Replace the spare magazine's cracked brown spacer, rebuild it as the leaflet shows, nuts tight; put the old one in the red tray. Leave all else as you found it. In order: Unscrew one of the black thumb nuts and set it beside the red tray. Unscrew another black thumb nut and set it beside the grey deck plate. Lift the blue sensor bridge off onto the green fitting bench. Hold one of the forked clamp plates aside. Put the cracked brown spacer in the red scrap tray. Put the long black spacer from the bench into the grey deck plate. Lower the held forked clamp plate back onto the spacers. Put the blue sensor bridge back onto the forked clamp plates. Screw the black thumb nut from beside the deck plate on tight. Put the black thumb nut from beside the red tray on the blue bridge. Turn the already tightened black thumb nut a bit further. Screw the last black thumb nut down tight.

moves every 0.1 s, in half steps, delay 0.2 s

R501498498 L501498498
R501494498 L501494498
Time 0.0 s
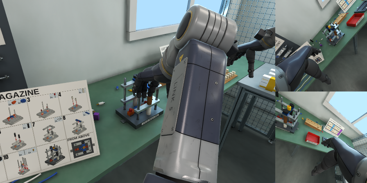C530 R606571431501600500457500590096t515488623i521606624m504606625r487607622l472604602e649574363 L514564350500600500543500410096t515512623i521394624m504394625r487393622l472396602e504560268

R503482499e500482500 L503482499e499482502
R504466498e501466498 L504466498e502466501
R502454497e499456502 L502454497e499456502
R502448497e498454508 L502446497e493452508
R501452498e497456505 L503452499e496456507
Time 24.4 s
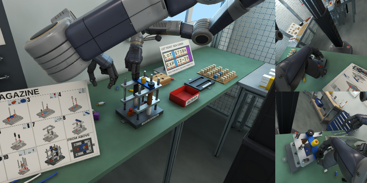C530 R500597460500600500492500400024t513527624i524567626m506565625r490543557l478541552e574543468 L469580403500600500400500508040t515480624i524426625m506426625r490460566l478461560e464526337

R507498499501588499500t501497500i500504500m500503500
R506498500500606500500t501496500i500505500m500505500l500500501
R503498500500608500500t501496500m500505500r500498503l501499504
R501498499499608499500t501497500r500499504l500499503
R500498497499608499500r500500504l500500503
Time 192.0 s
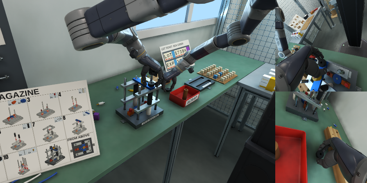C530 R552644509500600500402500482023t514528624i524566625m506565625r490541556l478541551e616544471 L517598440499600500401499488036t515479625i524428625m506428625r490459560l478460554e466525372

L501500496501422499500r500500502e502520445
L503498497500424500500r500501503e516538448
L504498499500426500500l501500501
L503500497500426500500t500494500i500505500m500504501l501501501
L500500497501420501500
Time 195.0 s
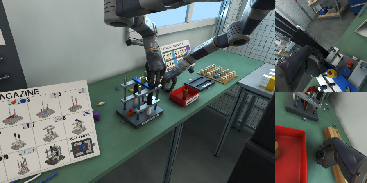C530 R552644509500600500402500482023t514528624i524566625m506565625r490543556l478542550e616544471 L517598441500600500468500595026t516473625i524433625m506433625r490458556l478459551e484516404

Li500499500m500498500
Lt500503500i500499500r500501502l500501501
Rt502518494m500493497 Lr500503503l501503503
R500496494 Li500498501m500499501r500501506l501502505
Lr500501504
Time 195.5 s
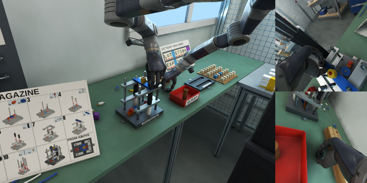C530 R552644509500600500402500482023t515528624i524567625m506565625r490543556l478542550e616544471 L518598441500600500468500595033t516477624i524430625m506428625r490458556l478459551e485516404

R499496496t502519494i499489497 Lm500499500r500500503
Rt502521494i499488497m499492497 Lr500500502l500499503
Lr500500502
Rt503520494 L500500497500498500500r500500502l500500503
R500482497t503519494 L500500497500464500500r500500502
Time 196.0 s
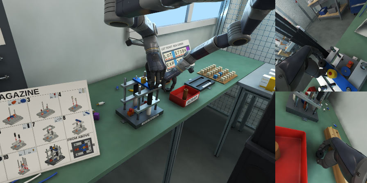C530 R552644508500600500402500482022t515528624i525567625m506565625r490543556l478542550e616544471 L518598440500600500468500595036t515479624i524427626m506427625r490460562l479461556e485516404

R500464497t503517495i497489497m500493498e525480515 L500498497500418500500r500500502
R503440492500494500500t503516496m500494498 L499498496500396500500
R503422483500486500500t503515496i498490497 L497500494500392500500e441524413
R508416473500476500500t502516495i499489497 L499500496501390499500t500501500
R512420466500468500500t502518494i499488496m500493497 L501498496501390499500e451522395
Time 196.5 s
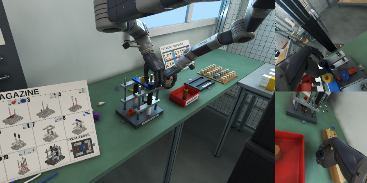C530 R552636508500600500402500481022t515529624i524567626m505565625r490543556l478542550e623540473 L518598441499600500426500568036t515478624i524427626m506427625r490460565l479461559e477520395

R515422463499464499500t502520493 L501498496500390500500
R515424463499464499500t503521493i497487496m500492496e521454522 L501498496500392500500e469512402
R510430468499468501500t503524492i497486496m500491496e517456520 L500498497503402500500
R509438472499472501500t503525491i497485496m500490496 L500500497503414500500
R509444475499474499500t503526490i498484495 L501500496500422500500e501518446
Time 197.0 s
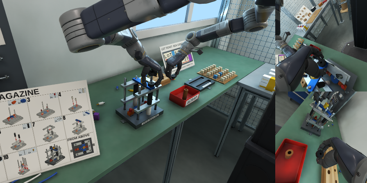C530 R555614500501600501412501453022t515529624i525567625m505564624r490543556l478542550e634527478 L517598440499600499405499470037t515479624i524427626m506427625r490460565l479461559e464525367

R507448476499474499500 L503498497500426500500
R507448476499476501500t503522493i498486496m500492497 L504498499501428499500e531556451
R509448475499478501500t503515496i498490497m501494498 L503500497501430499500t500496500i500504500m500503500
R510448473500476500500t503514496m501495498 L500500497500422500500t500495500i500506500m500505500
R510444473500474500500t502513496i498491497e500464514 L499500499500412503500t500495500i500506500
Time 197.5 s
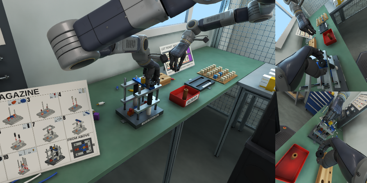C530 R557599493500600500426500432021t514529624i525567626m505564624r490543556l478542550e638519481 L518598440500600500451500413037t515479624i524427626m506427625r490460565l479461559e466532352

R507450476500476500500t502512497i498492498m500496499 L499498499500428503500t500499500i500501500m500502500
R505462482500482500500t502513496m500496498 L499498499499462501500t501490498i499505499m500504499
R503476489499488499500t502517495i498489497m500494498 L497502497499508501500t502478493i499511496m499509496r500500498l500500497
Rt502518495 L497504497499554501500t503470489i498515495m499512495r500500497l501500497
Rt502519494i498488496m500492497 L499504496499580501500t502474491i499512496m499510496
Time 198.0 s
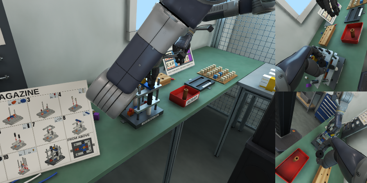C530 R560586487500600501442500418023t515528624i524567625m506565625r490543556l478542550e639511484 L518597440501600500511500401028t515475624i524433626m506432625r490460565l479461559e486553343

Rt502520494i498487496 L500502497500582500500r500500497l501499498
L500502497500576500500t502477492m500509497r500500497l500500498
R503498497 L499502499500572500500t501480494i498511497m500508498l500500498
L499502499500570500500t501483495i498509498m500507498r500500497l500500498
L499500499500570500500t501485496i498508498m500506499l500499498
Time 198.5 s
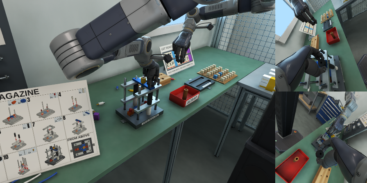C530 R559585487501600500444500417022t514529624i524567625m506565624r490543556l478542550e639510484 L518598440500600500450500413023t515472624i524434625m505434624r491460561l479460555e465531353

L499502499500574500500t500488497i499507498m501504499r500499497l500499498
Rt503519494i498489497 L499502499500588500500t499490497i499507498m501503499l500499498
L500502497499602499500
L501502499499610499500t499488497r499499499l500499499e535490602
L501500499500612500500t500484496i499509498m500506498
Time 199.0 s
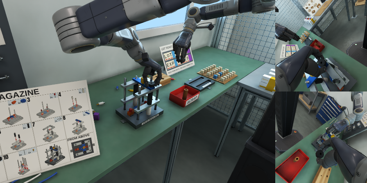C530 R560584486501600500444500417022t514529624i525567625m506565624r490543556l478542550e639510484 L517598440499600500405499468024t516473624i524434625m506433625r491460558l479459552e464524367

L501500499500610500500t501478493i499512497m499509497r499498499e553476610
L500500497499610499500
L501500496500612500500e565476590
L501500496500606500500t501484496i499509498m500507498
L501500496499572501500t500494498i499503499m500502499
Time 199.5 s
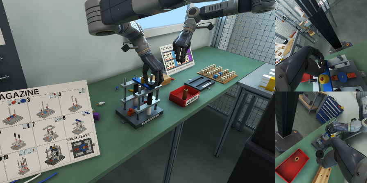C530 R560585487501600500444500417022t515529624i525567625m506565624r490543556l478542550e639510484 L517598441500600500424500565024t515472624i524434625m506434624r490458556l478458551e476520394

Lt500501500i500499500m500499500
L500500494500468500500t500502500i500498500m500497500e486500488
L499500496500418500500t499503500i500497500m500496500
L499500496500396500500t500502500i500496500m500496500e445524431
L500500497501390499500t500502500i500496500r500501501l500500501
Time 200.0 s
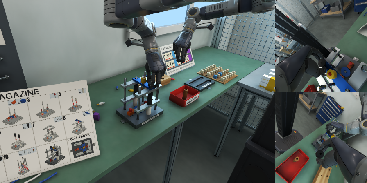C530 R560585487501600500444500417022t515529624i525567625m506565624r490543556l478542550e639510484 L518598441499600500456500590027t515475624i524433625m506433624r490458556l478458551e483517402

L500498497501390499500t500502500r500501502e445524403
L501496496501390499500t500502500r500502503l501502502
L501498496501392499500i500499500m500499501r500502503l500501502e461516396
L500500497501394499500r500501506l501503503
L500498497500404500500l500501506e476496426
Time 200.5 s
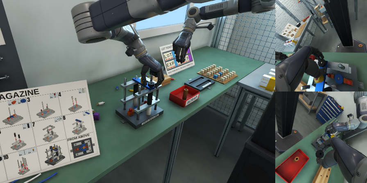C530 R560584487501600500444500417022t515529624i525567625m506565624r490543556l478542550e639510484 L517598440499600500400499509034t515477624i524428625m506429624r490459558l478459552e467523378

L500498497500416500500r500500503
L501500496500424500500m501499500r500500502l500499503e499516448
L504500496501428499500r500500502l501500502e525558437
L503498497501430499500e543578438
Rt504518494m499493497 L501498499501428501500t500498500i500503500m500503500
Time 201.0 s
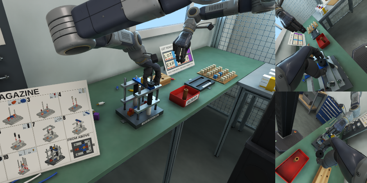C530 R560584487501600500444500417022t515529624i525567625m506565624r490543556l478542550e639510484 L517598440500600499430499429036t515478624i524428625m506428625r490460564l478461559e462525358

L500500497500422503500t500496500i500505500m500505500
L499500499499414501500
L497498500499428501500t500497500i500504500m500504500
Rt503520494i498487496 L499498499500464503500t500501500i499500500m500501500
Rm500493497 Lt501490498i499505499m499505498r500499499l500500499
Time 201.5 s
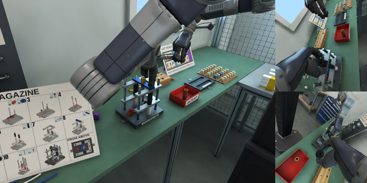C530 R560584486501600500444500417022t516529624i525567625m505564624r490543556l478542550e639510484 L518598440501600500495500400029t515475624i524432625m507431625r490460566l479461560e481549343

Lt503475492i498512496m499512495r500500497l500500497
Lt504465486i498518494m499517493
Rt502520494m500493498 Lt504468487i498516495m500515494r500500497l501500497
L500500497500506500500t504466486i497518494m500516494r500500497l501499497
L500502497500538500500t504464484i497520493m499517493
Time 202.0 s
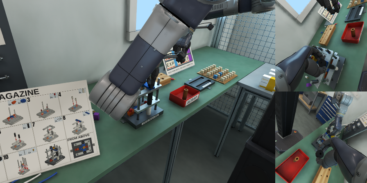C530 R560585487501600500444500417022t516529624i525567625m505564624r490543556l478542550e639510484 L518598440500600500511500401023t515472623i524434625m506435624r490460563l479461558e488553342

L501502496500572500500t504463483m499518492r500500497l500500498
Rt503519494 L501502496499584499500t504464484m499517493r500499497l500500498
L500502497499580499500t503467486i497518494m500516493l500500498
Rt502518495i498489497m500494498 L501502496500574500500t502469488i497517494m500515494r500499498l500499498
L500500497500572500500t501471489i497516495m501513495r500499498l500499498e468438556
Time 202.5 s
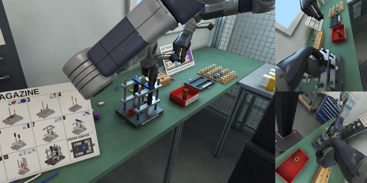C530 R560584487501600500444500417022t515529624i525567625m505564624r490543556l478542550e639510484 L517598440500600500467500406022t516471623i525435625m505435624r490460559l479460554e471539348

Rt502517495 L500500497500574500500t500473490i497515495m501512495
L501500496500572500500t499474490r500499499l500499499
L501500496500550497500m500511495r499499499l500499499
L501500496500520497500t498475491m500511496r499498499
Lt497475491i498515496
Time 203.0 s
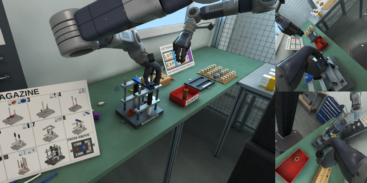C530 R560584487501600500444500417022t515529624i525567625m505564625r490543556l478542550e639510484 L517598441499600500414499448022t518472624i524434625m506435625r490458556l478459551e463525362

Lt496474490i498515495
L501500496500504500500
L501500496499538501500
L501500496499580501500e517492575
L500502497500600500500t496473490i498515495m501513495
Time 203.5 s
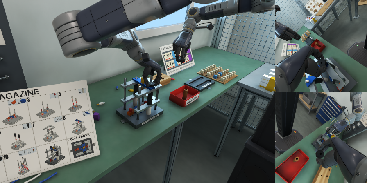C530 R560584487501600500444500417022t515529624i525567625m505564625r490543556l478542550e639510484 L517598441500600500410500457022t518472624i524434625m505435625r490457556l478458551e464526363

L500500497501602499500e535482600
L501500496500570500500t494472489i498515495
L501500496500528500500t492472489
Lt489472489m500510496
Lt487473489m500509496
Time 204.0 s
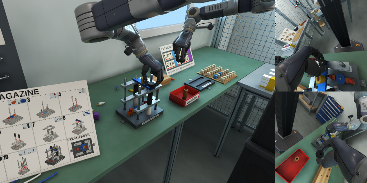C530 R560585487501600500444500417022t515529624i525567625m505564625r490543556l478542550e639510484 L518598441500600500405500531021t522471624i523435625m506437624r490457556l478458551e470523384

Lt489477491i499513496m500508496
Lt495490498i500505499m501504499
Lt501501500i500499500m501500500
Lt501502500i500498500m501499500
L499500496t500503500i500497500m500497500
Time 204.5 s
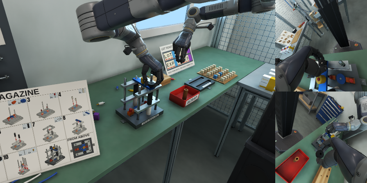C530 R560584487501600500444500417022t515529624i525567625m505564625r490543556l478542550e639510484 L518598441500600500406500533021t521471624i523435625m505436624r490457556l478458551e471523385

Lt499503500i500496500m500496500
R499498496 Lt496507500i500493500m500491500r500502504l500501503
R489498491501498501500 Lt495506500i500495500r500501504
R473500484501494501500 L500498497t494504500r500502507l501502506
R451500475500488500500 L500484497i500499500r500500504l501501503
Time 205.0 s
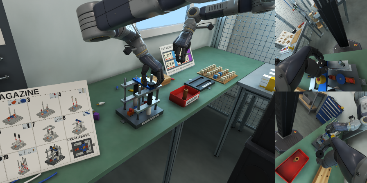C530 R560584487501600500444500417022t515529624i525567625m505564625r490543556l478542550e639510484 L518598440500600500406500534031t522476624i523430625m506431625r490457556l478458551e471523385

R431500466500482500500e427502526 L499466496t497503500i500497500m500497500r500500504l500500503
R421500459500478500500e412500527 L489450488500492500500t499505500i500494500m500495500r500500502l500500502
R416500456500478500500e406502521 L481440477500484500500r500500502
R412500455500478500500i497488497 L469442466500474500500r500500502
R413500453501478501500t503520493i497487496m501493496 L461454457500468500500l501500501e462480423
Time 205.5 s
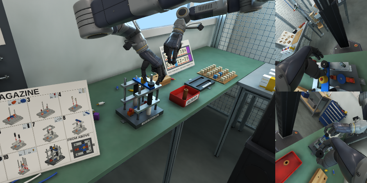C530 R545585480500600500456500410022t515529624i525567625m505564625r490543556l478542550e624511489 L517592440500600500405500532044t516482624i523424625m506423625r490459563l478460557e468520383

R416500453501478501500t503517495i498488497m501494498 L454470450500466500500r500501501e467486415
R416500456500478500500t503520494i498487496m500493497 L453484445500466500500e476494409
R414500458500478500500t503520493 L450492445500464500500r500501501l500501501e485498406
R416502456501478501500t502518494 L450492445500464500500e493498407
R421502459501478501500t502520494 L450494445500466500500e500496408
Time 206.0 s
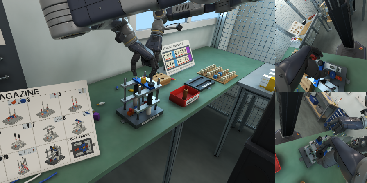C530 R523585470501600500474500403022t515529624i524567626m506565624r490543556l478542550e596513490 L507581430500600500400500506050t516485624i523421625m506421625r490459565l479460559e458515361

R428506463501480501500t503523492i498485495m500491496 L450494445500466500500e506496411
R455514477501486501500 L450494445499466499500e511496414
R485524490500492500500t503521493i498487496m500492497 L453494445499466499500e517494417
R501520499499496501500t502518494i498488496m501494498 L453494448499464501500e523494420
L453494448499466501500e525492425
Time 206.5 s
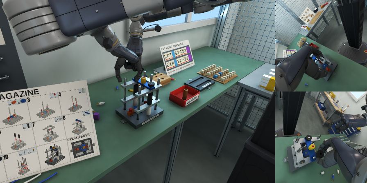C530 R500588459501600500495500400022t514529624i524567625m506564624r490543556l478542550e570514480 L490579413500600500405501469050t516485624i523421625m506421625r490460566l478461560e459514334

R506498503501500501500 L454494450500468500500e528492431
L457494453500468500500e529494441
Rt503520494 L465496461499476501500e523492455
L478496474499484501500
L489498489500492500500
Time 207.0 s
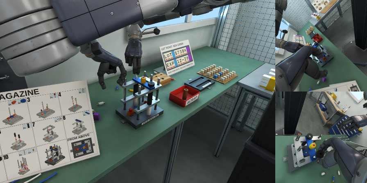C530 R500590459500600500497500400022t514528624i524566625m507565624r490543556l478542550e569515479 L477578399500600500420501440050t516485624i523421625m506421625r490460566l478461560e467512312

L499498499
hold
hold
hold
hold
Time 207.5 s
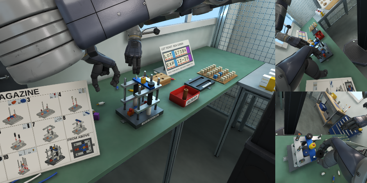C530 R500590459500600500497500400022t514528624i524566625m507565624r490543556l478542550e569515479 L473578396500600500425500434050t516485624i523421625m506421625r490460566l478461560e469512308

hold
R506500500 L506498500
hold
L504498501
hold
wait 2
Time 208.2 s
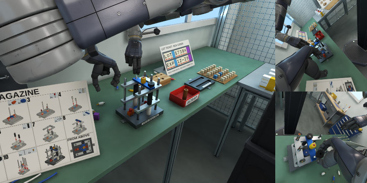C530 R500590459500600500497500400022t514528624i524566625m507565624r490543556l478542550e569515479 L473577396500600500425500434050t516485624i523421625m506421625r490460566l478461560e469512308

Re502520493
R503498500e506534489
Re506536486
Re503534483
Re502532482
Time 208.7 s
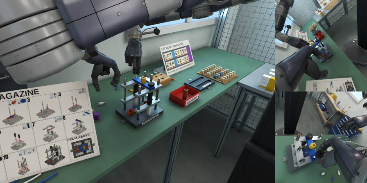C530 R500590459500600500497500400022t514528624i524566625m507565624r490543556l478542550e570519478 L473578396500600500425500434050t516485624i523421625m506421625r490460566l478461560e469512308

Re499530482
Re499528482
hold
hold
hold
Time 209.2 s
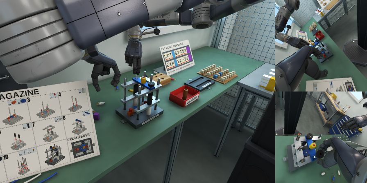C530 R500590459500600500497500400022t514528624i524566625m507565624r490543556l478542550e571528474 L473578396500600500425500434050t516485624i523421625m506421625r490460566l478461560e469512308

R504502501
R503504503
R503506503t504520494i498488497m499493498
R501506501
R503508500
R504508501
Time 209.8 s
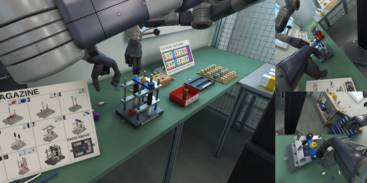C530 R500591460501600500497500400022t514528624i524566625m506565624r490543556l478542550e571528473 L473577396500600500425500434050t516485624i523421625m506421625r490460566l478461560e469512308

R504506501t503518494
R503506500
R503504500t502517495i498488497m500494498
R501502501
hold
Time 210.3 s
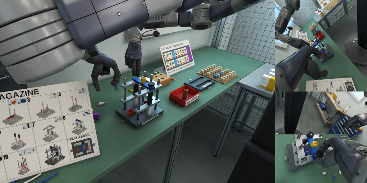C530 R500593460501600500497500400022t515529624i524567626m506565625r490543556l478542550e570529472 L473577396500600500425500434050t516485624i523421625m506421625r490460566l478461560e469512308

R501500499
R504500496t502516495
Ri498489497
R507500499t501515496m500495498
hold
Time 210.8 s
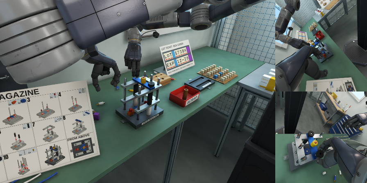C530 R500594460501600500497500400022t515529624i524567626m506565625r490543556l478542550e570529472 L473577396500600500425500434050t516485624i523421625m506421625r490460566l478461560e469512308

R506500503
hold
R503500503
R501500501
R500500500
